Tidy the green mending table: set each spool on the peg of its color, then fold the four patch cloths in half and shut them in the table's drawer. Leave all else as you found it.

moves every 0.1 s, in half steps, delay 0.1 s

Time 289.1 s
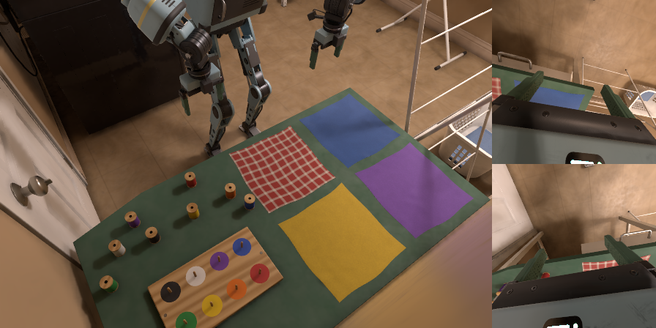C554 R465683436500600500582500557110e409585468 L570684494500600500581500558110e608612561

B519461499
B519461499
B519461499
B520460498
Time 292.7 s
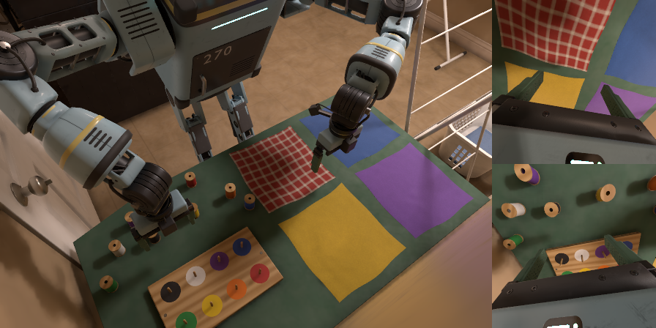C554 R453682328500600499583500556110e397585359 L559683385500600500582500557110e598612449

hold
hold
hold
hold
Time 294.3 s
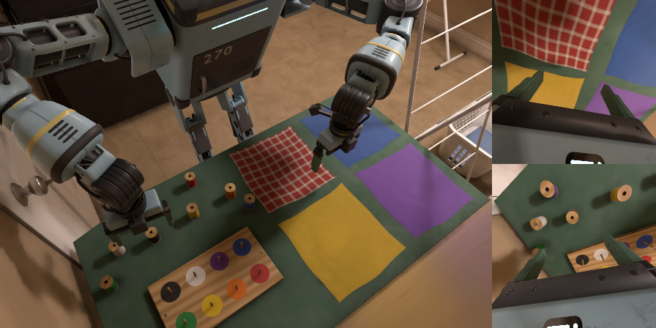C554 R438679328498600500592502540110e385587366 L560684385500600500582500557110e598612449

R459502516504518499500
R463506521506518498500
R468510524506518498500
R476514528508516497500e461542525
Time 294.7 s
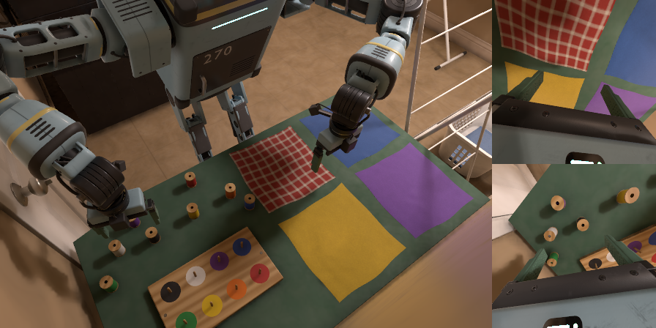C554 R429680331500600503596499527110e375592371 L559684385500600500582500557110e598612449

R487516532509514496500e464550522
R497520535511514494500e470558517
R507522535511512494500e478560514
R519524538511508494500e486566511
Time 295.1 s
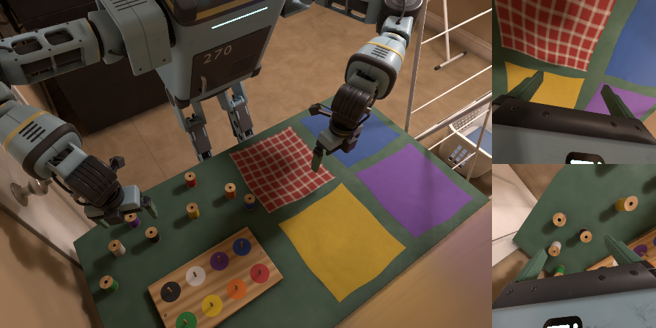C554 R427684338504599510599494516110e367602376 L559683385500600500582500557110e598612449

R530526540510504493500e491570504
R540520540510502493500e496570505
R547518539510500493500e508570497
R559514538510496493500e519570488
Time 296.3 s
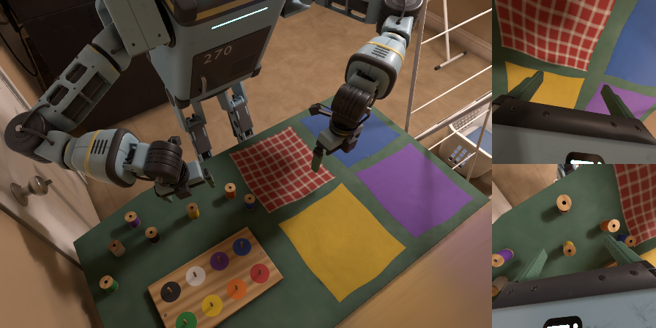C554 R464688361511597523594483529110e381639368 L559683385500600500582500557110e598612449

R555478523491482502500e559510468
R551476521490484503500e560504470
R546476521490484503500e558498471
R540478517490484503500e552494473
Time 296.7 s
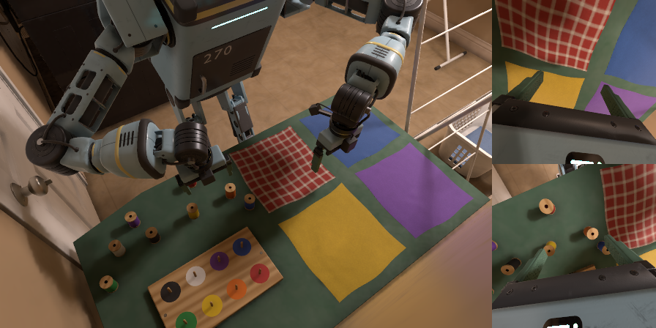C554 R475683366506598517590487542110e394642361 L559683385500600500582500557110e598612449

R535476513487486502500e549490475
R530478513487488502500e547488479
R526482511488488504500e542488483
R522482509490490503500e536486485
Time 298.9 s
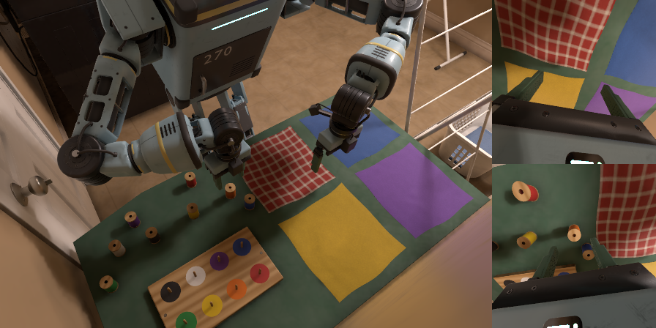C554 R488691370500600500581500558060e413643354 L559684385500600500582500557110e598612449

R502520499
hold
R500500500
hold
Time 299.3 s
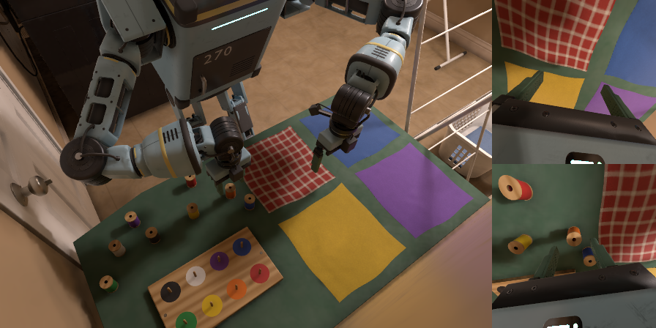C554 R488696370500600500581500558060e412645355 L559684385500600500582500557110e598612449

R500500500500500500497
R498508501
R498520504500500500496
R499532506
R500542507
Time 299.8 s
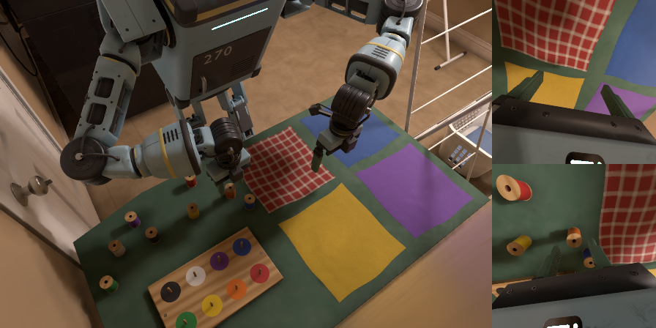C554 R488698370500600500581500558052e412646356 L559684385500600500582500557110e598612449

R501548504e500512507
R498548501500500500497
R500536500
R498528501
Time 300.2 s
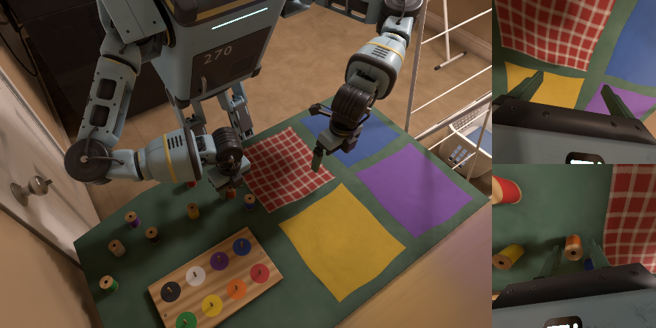C554 R488707371500600500581500558049e412649357 L559683385500600500582500557110e598612449

R500514500
hold
R502502499
hold
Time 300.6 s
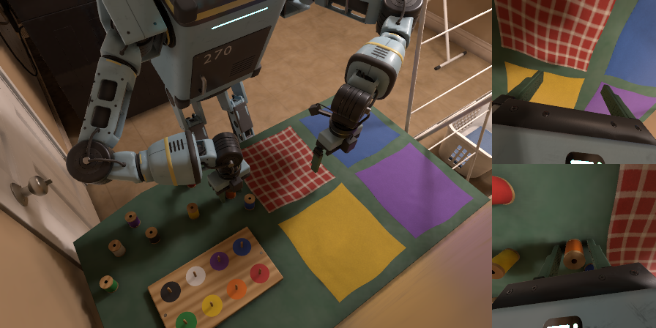C554 R488711371500600500581500558050e412651358 L559684385500600500582500557110e598612449

R502502499500500500497
hold
R500502500500500500497
hold
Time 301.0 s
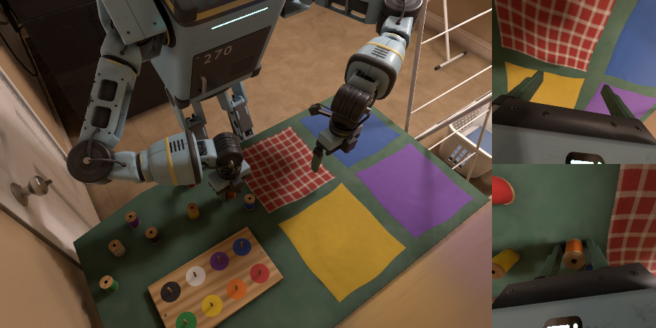C554 R488711371500600500581500558044e412651358 L559684385500600500582500557110e598612449

R501502502500500500497
hold
R501502502502498499497
hold
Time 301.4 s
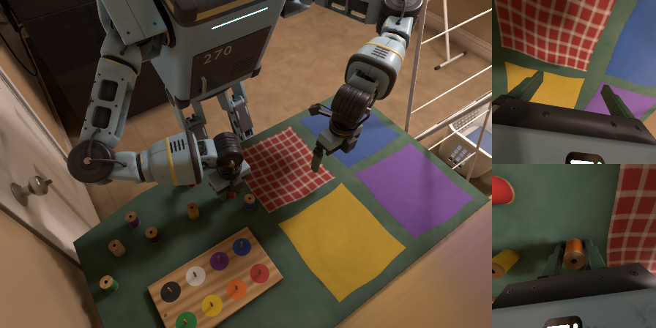C554 R488711371499600500581501558038e412651358 L559684385500600500582500557110e598612449

R500502500500500500497
hold
R500502500502500499497
hold
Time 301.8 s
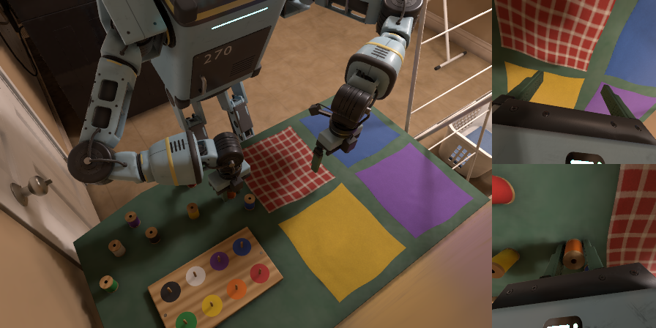C554 R488711371499600500581501558032e412651358 L559684385500600500582500557110e598612449

R502502499500500500497
hold
R500502500500500500497
hold
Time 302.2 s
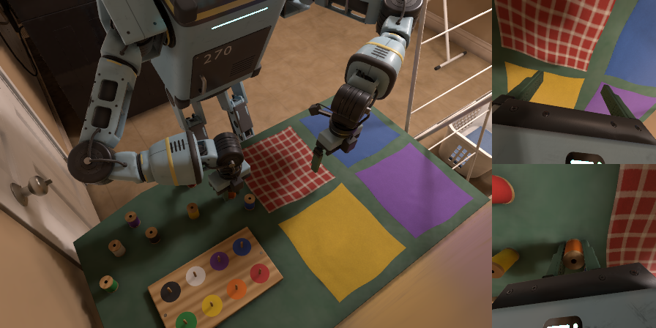C554 R488711371500600500581500558029e412651358 L559684385500600500582500557110e598612449

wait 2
R500488500
R500472500
R500452493
R496440485
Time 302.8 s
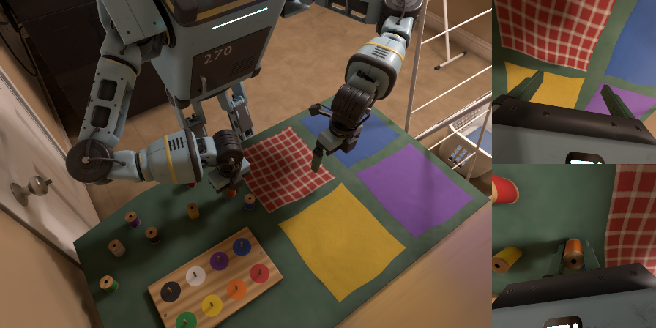C554 R488707371500600500581500559029e412650358 L559684385500600500582500557110e598612449

R495434471
R495436456
R498460438
R505484424
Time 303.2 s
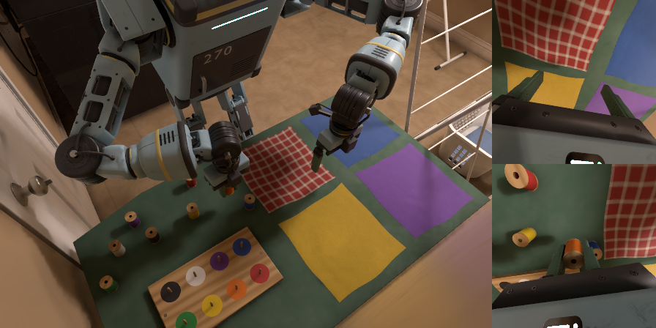C554 R487693363500600500581500559029e411644355 L559684385500600500582500557110e598612449

R509496416
R510498414e511484492
R509498416e513484490
R509498416497500500500e517488492
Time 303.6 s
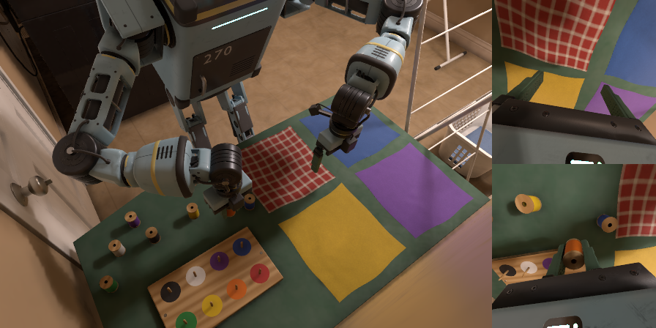C554 R488692345500600501581500558029e412640354 L559684385500600500582500557110e598612449

R509500416
R510498414
R509500416
R510498414
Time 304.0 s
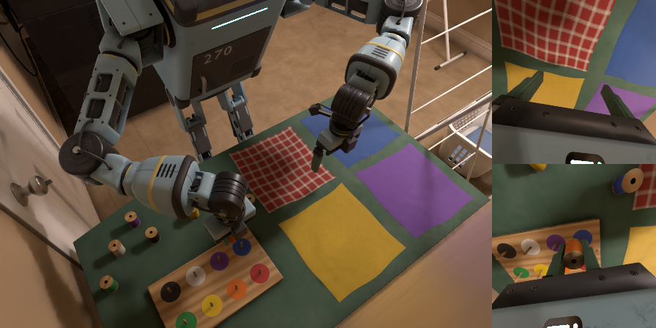C554 R490692327500600501581500559029e416638352 L559684385500600500582500557110e598612449

R510496414
R510498417
R508506428
R508516444
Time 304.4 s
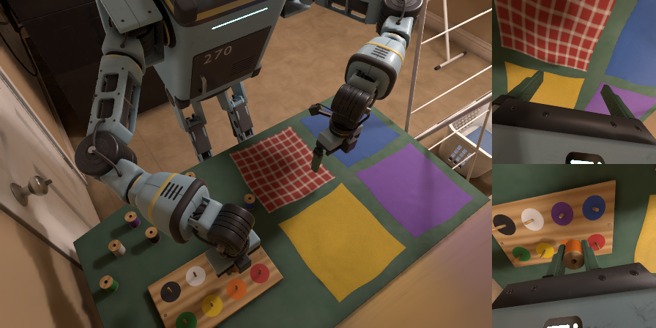C554 R492692309500600501581499559029e426637351 L559684385500600500582500557110e598612449

R507516460
R507514472
R502508486
hold
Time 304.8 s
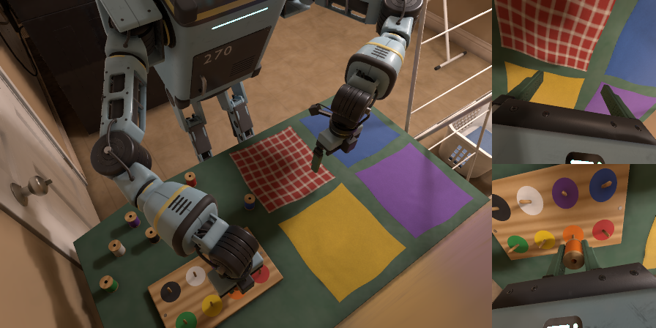C554 R494695302500600501581499559029e434636351 L559684385500600500582500557110e598612449

hold
R500500500
R500502500
R500506503
R499510506
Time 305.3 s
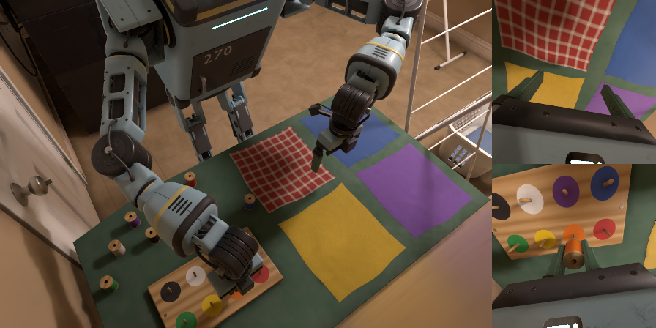C554 R493695301500600500581500559029e434636351 L559684385500600500582500557110e598612449

R500508503
R500508500
R500510500
R500514500
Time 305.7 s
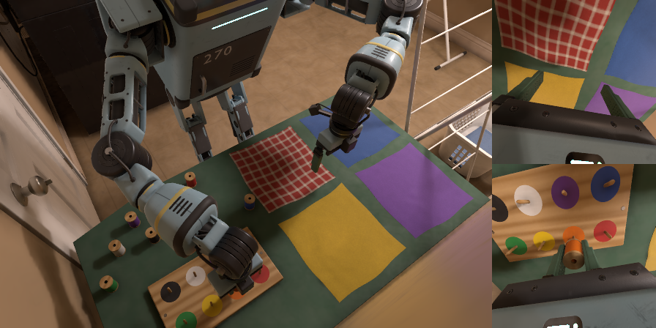C554 R493697302500600500581500559029e434637351 L559684385500600500582500557110e598612449

R500516500
R500516500
hold
hold
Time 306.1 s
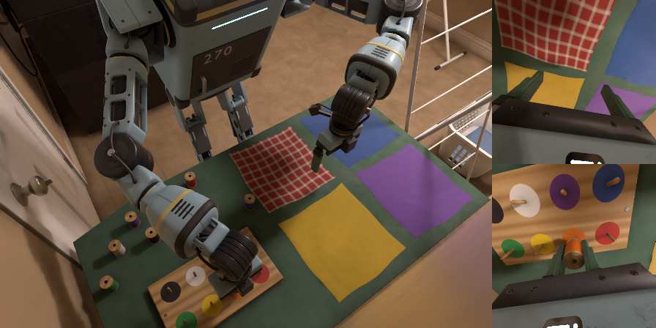C554 R493700302500600500581500559029e434639351 L559684385500600500582500557110e598612449

R501500502
hold
R500502500
R500510500
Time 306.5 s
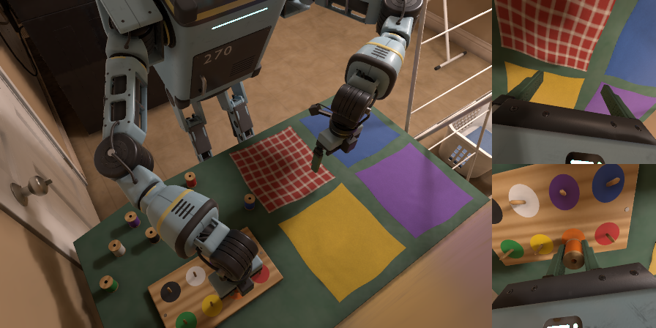C554 R493701302500600500581500559029e434639351 L559684385500600500582500557110e598612449

R500520500
R498524501e501502502
R498522501
R499516498
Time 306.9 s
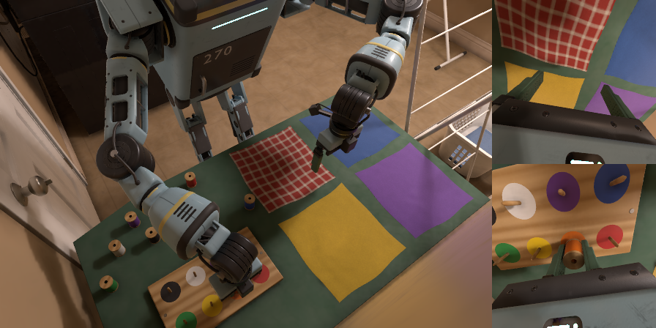C554 R493705302500600500581500559029e435640352 L559684385500600500582500557110e598612449

R500516500
hold
hold
hold
R500502500500500500519
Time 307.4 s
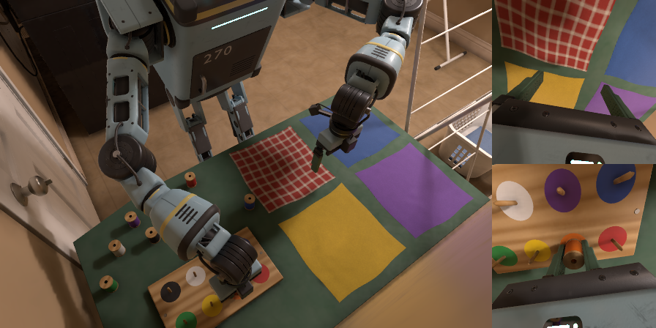C554 R493707302500600500581500558029e436641352 L559684385500600500582500557110e598612449

hold
hold
hold
hold
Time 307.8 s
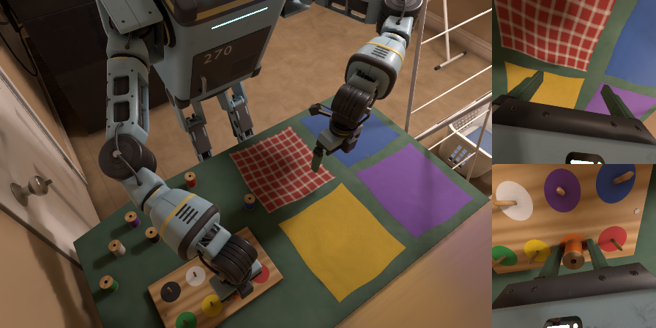C554 R493707302500600500581500558048e436641352 L559684385500600500582500557110e598612449

hold
R500488500
R500474500
R500456497
R500448500500500500503
R500452500
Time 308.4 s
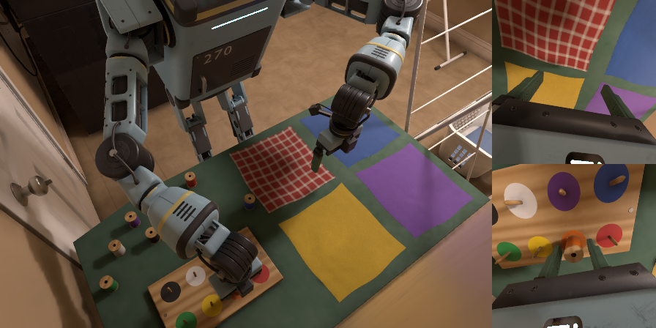C554 R493702302500600500581500559048e435639351 L559684385500600500582500557110e598612449

R500466500
R498484501
R500494500
hold
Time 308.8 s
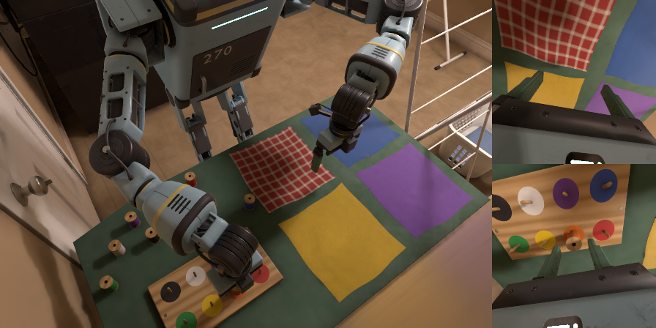C554 R493694302500600500581500559051e433636350 L559684385500600500582500557110e598612449

hold
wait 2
R492496516
R484490535
R474488558
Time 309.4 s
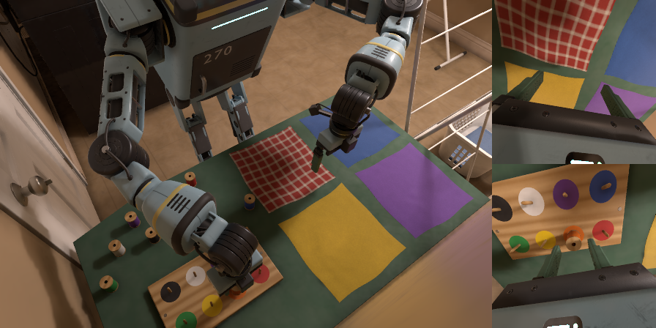C554 R493694303500600500581500559051e432636350 L560684385500600500582500557110e598612449

R467492573
R465496579e428500507
R464500582503500500503e432498509
R463502583e437500513
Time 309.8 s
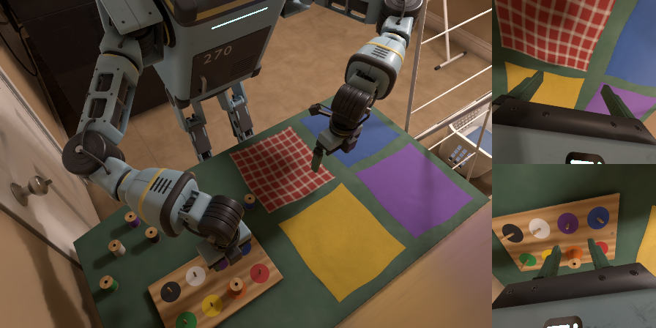C554 R486692317500600499581500559051e417637352 L559684385500600500582500557110e598612449

R463504581e441500515
R463502581
R463504583
R466502581
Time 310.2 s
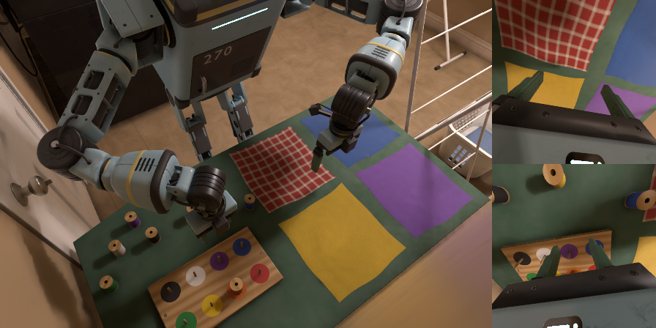C554 R478692335500600500581500559054e404637355 L559684385500600500582500557110e598613449

R465502579
R463502581
R463502581
R465502579
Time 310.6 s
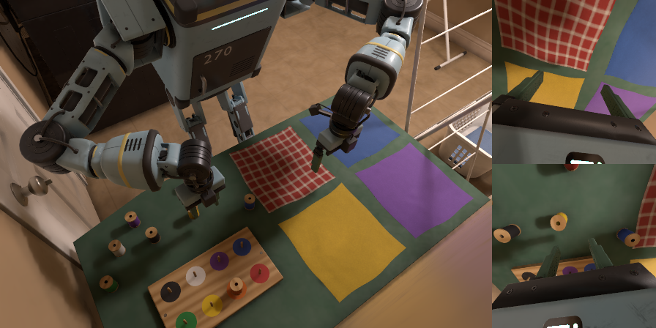C554 R471692352500600499581500558054e394636358 L559684385500600500582500557110e598612449

R466504578
R469512571
R472522562
R475526554502500499500
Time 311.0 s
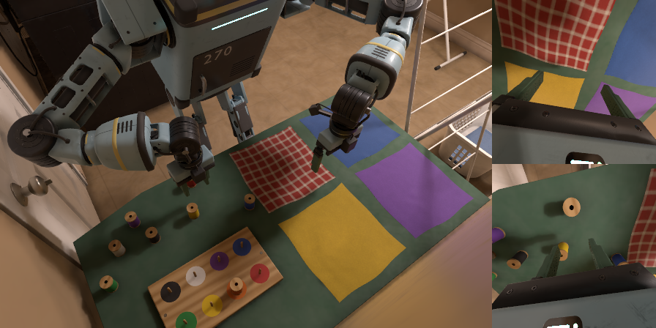C554 R463694369500600499581501559054e387636362 L559684385500600500582500557110e598612449

R476528551e482500513
R480534540e487502510
R485540526500500500497
R492544513
